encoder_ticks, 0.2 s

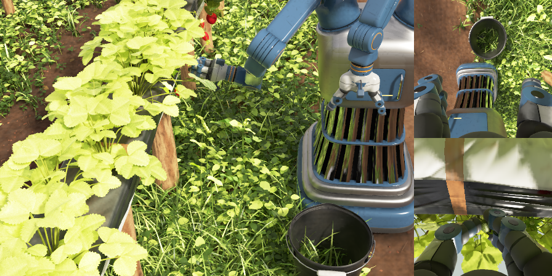R joints 37 97 -48 106 65 -94 -45, 83 -626 661, 1 -97 26, 100 1 0, 3, tips 0 -13 115, 16 10 119, -16 16 117. L joints -41 58 -14 95 -8 39 129, 439 -87 744, 0 0 -100, 0 -100 0, 115, tips 0 72 116, 15 -71 117, -15 -71 117. Torso joints 39. Camera 1738 -266 1621, -78 -16 -61, -15 99 -7
2466,3151,1507,3257,2789,983,1537,3,0,-13,115,16,10,119,-16,16,117,1586,2703,1890,3130,1954,2495,3514,115,0,72,116,15,-71,117,-15,-71,117,39

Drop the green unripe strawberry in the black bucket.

2467,3154,1518,3259,2793,972,1537,0,0,-8,112,12,5,116,-14,10,114,1586,2704,1890,3130,1954,2494,3514,115,0,72,116,15,-71,117,-15,-71,117,40
